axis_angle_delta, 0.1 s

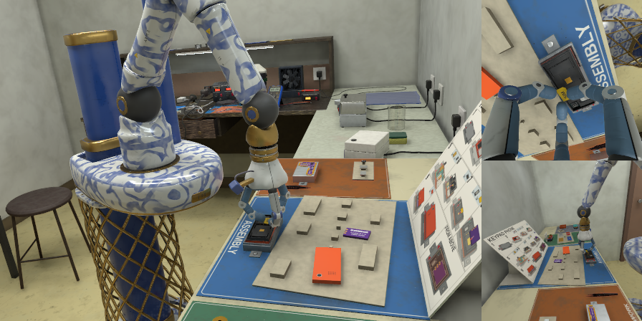R 434 70 43, 0 0 -100, -89 45 0, 19, tips 0 -18 133, 15 9 132, -15 9 132. Base. Camera 1035 -498 474, -73 61 -32, 66 74 -10

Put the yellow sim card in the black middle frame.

position: -0.3 -1.8 -0.4; rotation: -0.01 0.01 -1.00 0.5; gripper: 1.5; thumb: 0.0 0.1 -0.1; index: -0.2 0.0 -0.1; middle: 0.2 -0.1 -0.1
base: 0.0 0.0 0.0
